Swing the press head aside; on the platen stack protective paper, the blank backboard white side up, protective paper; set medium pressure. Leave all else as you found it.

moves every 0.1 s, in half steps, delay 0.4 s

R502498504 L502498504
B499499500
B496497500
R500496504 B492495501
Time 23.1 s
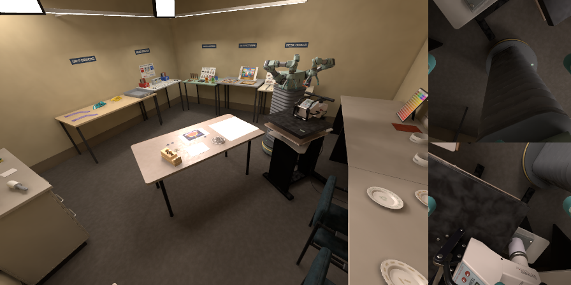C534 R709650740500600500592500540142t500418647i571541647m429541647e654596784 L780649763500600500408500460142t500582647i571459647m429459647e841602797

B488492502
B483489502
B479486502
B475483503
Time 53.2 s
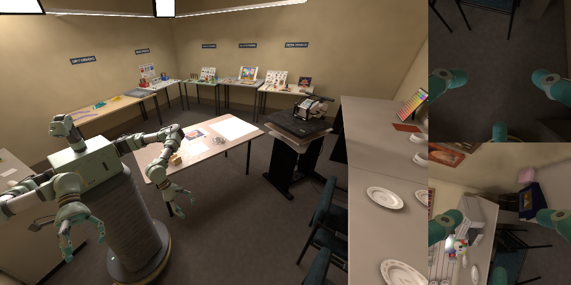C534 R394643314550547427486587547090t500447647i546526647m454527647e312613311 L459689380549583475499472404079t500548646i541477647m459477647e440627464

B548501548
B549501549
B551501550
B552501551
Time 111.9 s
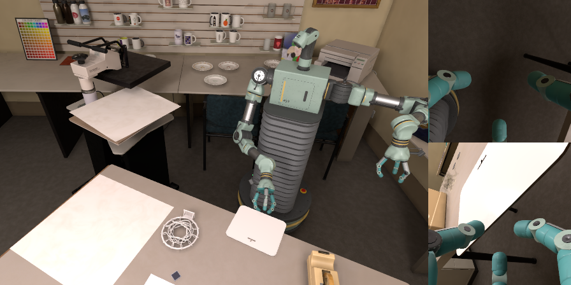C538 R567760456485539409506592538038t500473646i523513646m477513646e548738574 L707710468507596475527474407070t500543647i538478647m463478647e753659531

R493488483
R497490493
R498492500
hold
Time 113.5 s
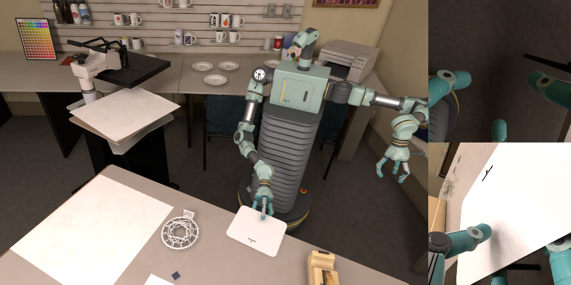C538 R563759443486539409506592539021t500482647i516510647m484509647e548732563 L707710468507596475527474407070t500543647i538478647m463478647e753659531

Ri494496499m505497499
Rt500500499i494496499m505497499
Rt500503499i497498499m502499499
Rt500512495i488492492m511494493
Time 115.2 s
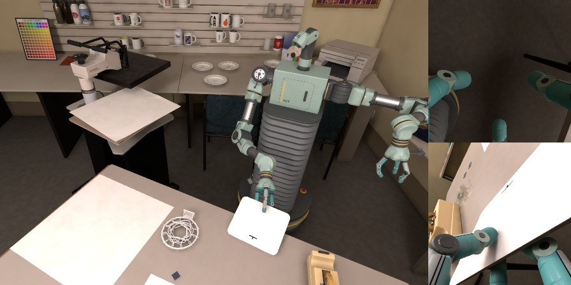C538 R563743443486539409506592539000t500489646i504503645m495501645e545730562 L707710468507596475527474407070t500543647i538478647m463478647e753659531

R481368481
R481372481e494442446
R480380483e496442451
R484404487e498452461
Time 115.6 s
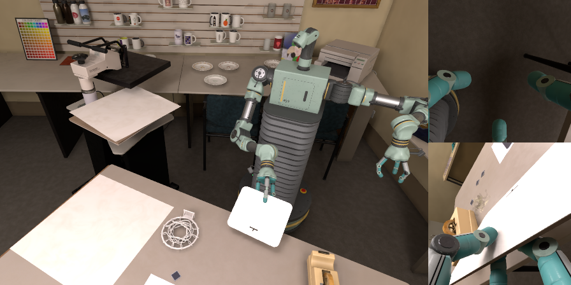C538 R561723441485539409506592539000t500489646i504503645m495501645e542724556 L707710468507596475527474407070t500543647i538478647m463478647e753659531

R489432492e498462471
R492462497e500480486
hold
R497494504498500500500
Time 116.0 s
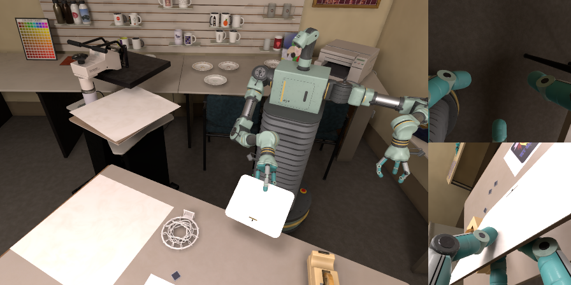C538 R557701437485540409506592539000t500489646i504503645m495501645e541714547 L707710468507596475527474407070t500543647i538478647m463478647e753659531

hold
hold
hold
hold
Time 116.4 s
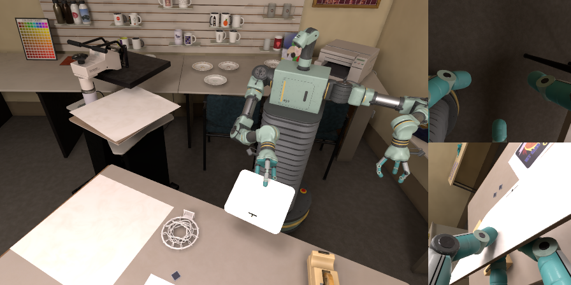C538 R556695436485540409506592539000t500489646i504503645m495501645e541710543 L707710468507596475527474407070t500543647i538478647m463478647e753659531

B502500498
B507500491
R498496502 B516499480
B525498468
B533497458
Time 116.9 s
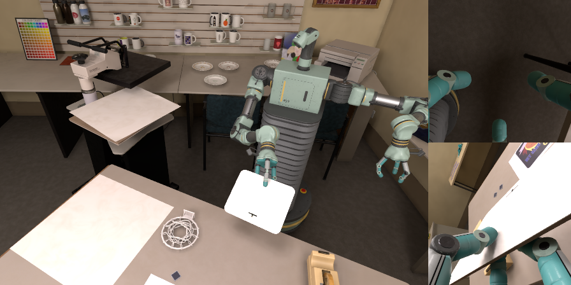C538 R556695436485539409507592539000t500489646i504503645m495501645e541710543 L707710468507596475527474407070t500543647i538478647m463478647e753659531

B540496449
B546495441
B551495435
B554494430
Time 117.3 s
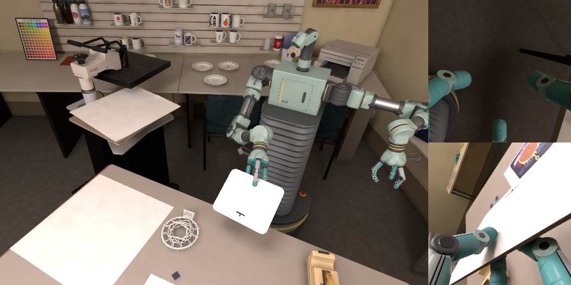C538 R542695434479539410509592538000t500489646i504503645m495501645e535710543 L695710456505596474521474406070t500543647i538478647m463478647e746658519

B557493426
B559493424
B559493424
B557493426
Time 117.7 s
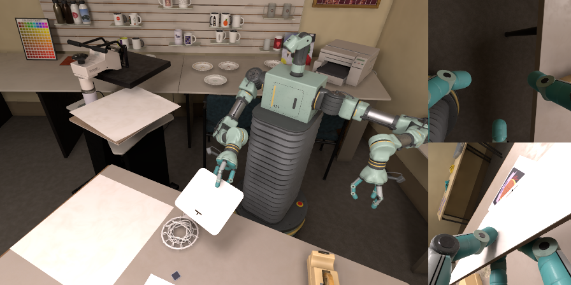C538 R510695434466539414515592536000t500489646i504503645m495501645e517710542 L664710433502596474507474404070t500543647i538478647m463478647e722658485

B554494430
B550495435
B545495441
B539496449
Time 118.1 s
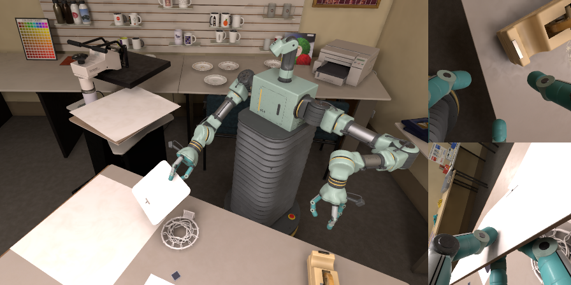C538 R463695441449539424522592533000t500489646i504503645m495501645e494710546 L614710408496597474486474404070t500543647i538478647m463478647e682658446

B532497459
B525498469
B516499480
R506494503 B507500491
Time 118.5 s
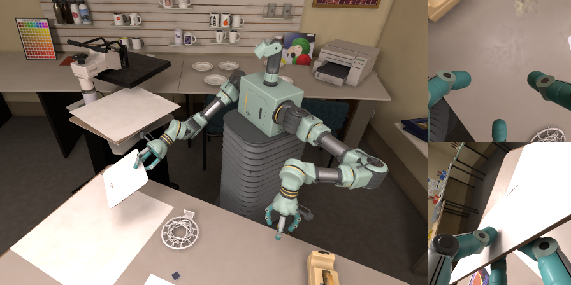C538 R422695459434539436528592527000t500489646i504503645m495501645e475710554 L561710395491597475466474409070t500543647i538478647m463478647e641659420

hold
hold
hold
hold
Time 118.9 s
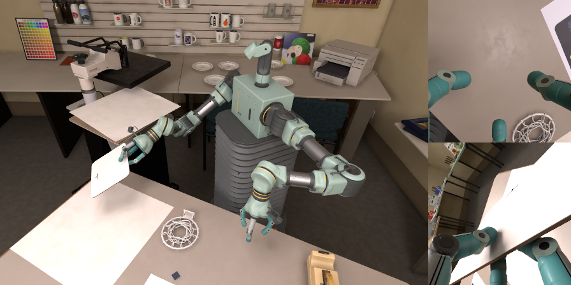C538 R406695468429539442531592525000t500489646i504503645m495501645e466710559 L540710392489597476459474413070t500543647i538478647m463478647e619659410

hold
hold
hold
hold
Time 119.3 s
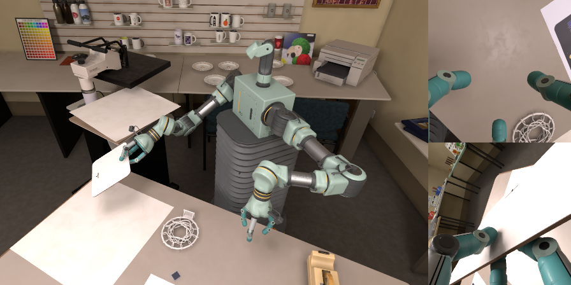C538 R407695468429539442530592525000t500489646i504503645m495501645e466710559 L541710393489596476459474413070t500543647i538478647m463478647e618659410

hold
hold
hold
R507492517500504500500
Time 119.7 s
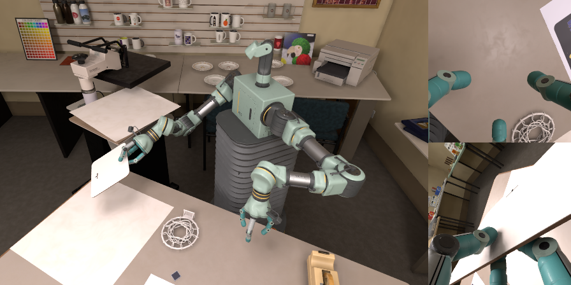C538 R406695468429539442530592525000t500489646i504503645m495501645e466710559 L540710392489597476459474413070t500543647i538478647m463478647e617659410

R514486537500506500500
R528478565500512500500
R536472591500518502500
R546468608500522502500
R548466619500524502500e536542506
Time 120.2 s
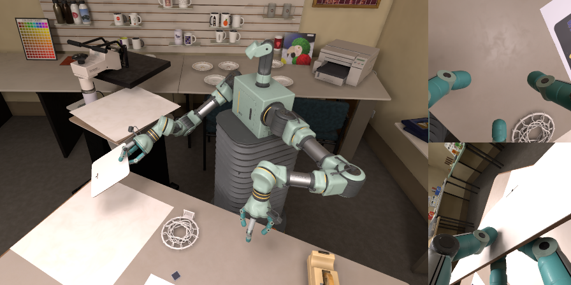C538 R407695468429539442531592525000t500489646i504503645m495501645e466710559 L541710392489596476459474413070t500543647i538478647m463478647e618659410

R548464621500526500500
R546466621500526500500
R535468621500528500500
R519474622500528500500
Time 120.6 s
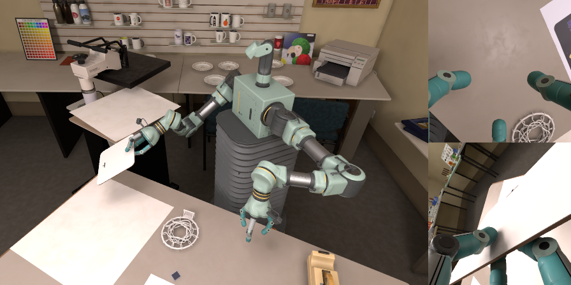C538 R412691482423539449532592522000t500489646i504503645m495501645e469716563 L541710392489596476459474413070t500543647i538478647m463478647e618659410

R496480625500528500500
R474486625500526500500
R460492625500528500500
R454492626500528500500
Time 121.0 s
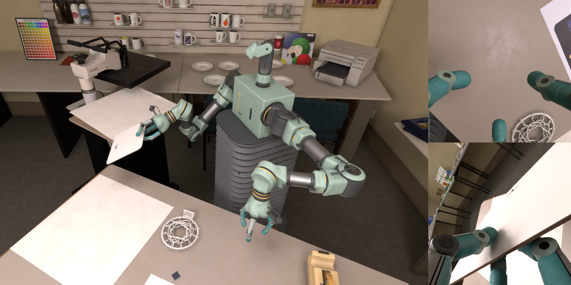C538 R420685504416539461535592516000t500489646i504503645m494501645e476723562 L541710392489596476459474412070t500543647i538478647m463478647e617659410

R452492624500528500500
R452492624500526500500
R452492624500526500500
R452492626502528500500
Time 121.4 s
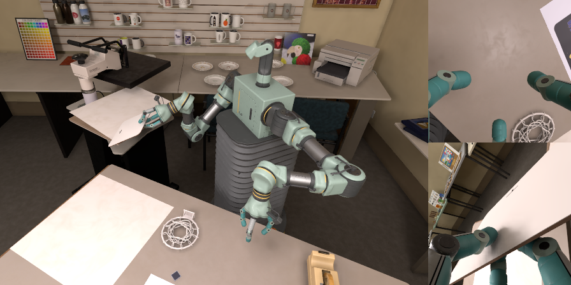C538 R416683526411539475538592510000t500489646i504503645m494501645e477725566 L541710392489596476459474413070t500543647i538478647m463478647e617659409

R452492624500528500500e479492566
R452494624500528502500e483490570
R452496622500526502500
R452498622500524502500
